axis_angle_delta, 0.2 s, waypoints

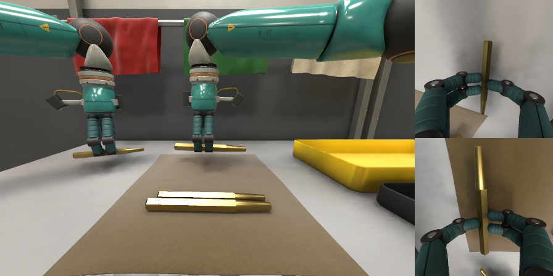R 531 8 32, 7 0 -100, -100 3 -7, 12, tips 0 -16 129, 12 13 130, -12 13 130. L 519 229 24, 0 0 -100, 91 41 0, 7, tips 0 14 130, 12 -11 130, -12 -11 131. Base. Head 0 13. Camera 193 0 134, 98 0 -22, 0 -100 0

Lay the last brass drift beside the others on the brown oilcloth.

right position: -6.9 -0.1 0.1; rotation: 0.03 0.98 0.21 2.5; gripper: 0.0; thumb: 0.0 0.3 -0.2; index: 0.0 -0.3 -0.2; middle: 0.0 -0.3 -0.1
left position: 0.0 0.0 0.2; gripper: 0.0; thumb: 0.0 -0.3 -0.2; index: 0.0 0.5 -0.3; middle: 0.0 0.2 0.0
base: 0.0 0.0 0.0
head: 0.0 0.1
